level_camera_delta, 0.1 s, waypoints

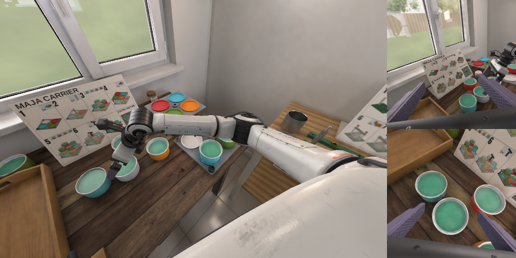R -284 443 268, -57 82 7, 13 0 99, 128. L -444 208 -15, -5 23 97, 100 1 5, 128. Base. Camera 547, 0 72 70, 100 0 0

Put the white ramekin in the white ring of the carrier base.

R493528501500502500500 L500500500 B500500500
